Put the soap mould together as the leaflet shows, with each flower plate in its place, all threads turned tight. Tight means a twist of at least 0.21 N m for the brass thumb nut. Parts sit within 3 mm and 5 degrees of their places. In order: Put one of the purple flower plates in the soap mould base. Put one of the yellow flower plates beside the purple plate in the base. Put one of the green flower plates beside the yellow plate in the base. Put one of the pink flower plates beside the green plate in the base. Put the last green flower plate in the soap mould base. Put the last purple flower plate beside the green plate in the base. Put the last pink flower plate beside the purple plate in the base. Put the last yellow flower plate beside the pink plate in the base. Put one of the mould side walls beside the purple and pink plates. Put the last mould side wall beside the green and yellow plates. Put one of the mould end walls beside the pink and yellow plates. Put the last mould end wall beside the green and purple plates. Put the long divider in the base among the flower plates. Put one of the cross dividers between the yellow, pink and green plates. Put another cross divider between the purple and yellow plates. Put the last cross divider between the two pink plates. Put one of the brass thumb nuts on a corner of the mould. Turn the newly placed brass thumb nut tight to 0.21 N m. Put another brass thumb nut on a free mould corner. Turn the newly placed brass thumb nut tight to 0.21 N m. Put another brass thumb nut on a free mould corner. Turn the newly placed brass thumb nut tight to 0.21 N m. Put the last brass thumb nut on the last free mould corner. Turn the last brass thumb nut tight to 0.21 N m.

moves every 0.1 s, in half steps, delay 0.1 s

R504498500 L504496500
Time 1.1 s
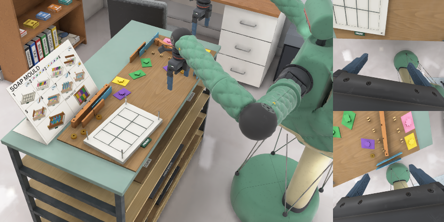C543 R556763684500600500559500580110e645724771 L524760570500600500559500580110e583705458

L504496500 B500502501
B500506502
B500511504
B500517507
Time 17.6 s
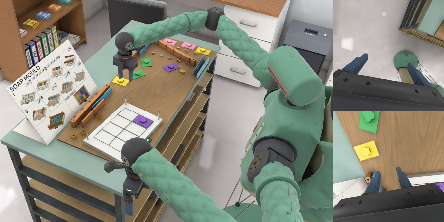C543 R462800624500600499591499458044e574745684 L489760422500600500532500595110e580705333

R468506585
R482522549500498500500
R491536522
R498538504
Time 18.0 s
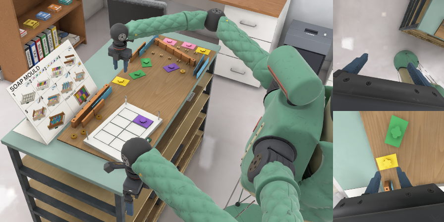C543 R455802642500600499592500461044e575748685 L489760422500600500532500595110e580705333

R502528500
R504514500
hold
hold
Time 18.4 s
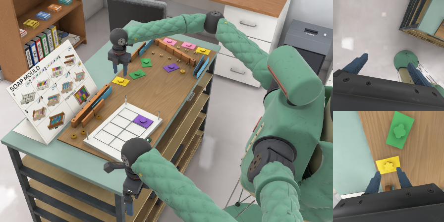C543 R455808642500600499592499461044e574751685 L489760422500600500532500595110e580706333

hold
hold
hold
hold
R502496500
hold
hold
R502498500
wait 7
R504502502
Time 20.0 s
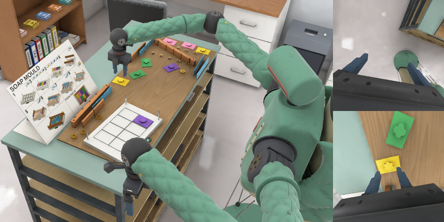C543 R454808642500600500592500461044e574751685 L489760422500600500532500595110e580705333

R504508502
R504522502e492506496
R504534502
R504540502502500500500
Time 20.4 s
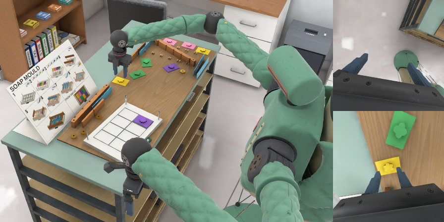C543 R455812642500600500592500461044e574751685 L489760422500600500532500595110e580705333

R502540500
R502528500
R504514500
R504504502
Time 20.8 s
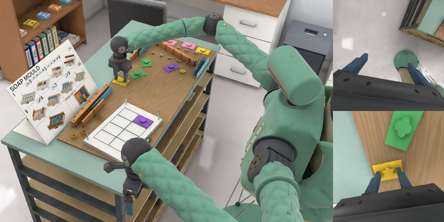C543 R455819642500600500592500461044e574754685 L489760422500600500532500595110e580705333

hold
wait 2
R502496500500500502460
R502496500500500502460
R502496500500500500460
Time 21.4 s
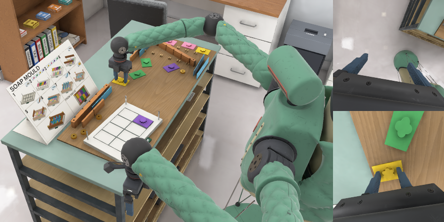C543 R455820642500600500592500461044e574754685 L489760422500600500532500595110e580705333

R502498500500500500466
hold
hold
hold
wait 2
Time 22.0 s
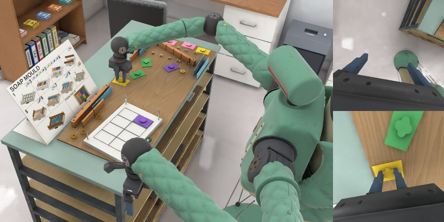C543 R455819642500600500592501461030e574754685 L489760422500600500532500595110e580705333

hold
R502492502
R502480502
R502456500
R504432496
R509418480
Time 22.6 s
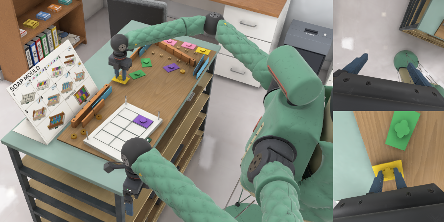C543 R455814642500600501592501461030e574753685 L489760422500600500532500595110e580705333

R514416457498502500500
R524434423500504500500e481470485
R531460399500504498500e477478483
R535480384500506500500e469486479
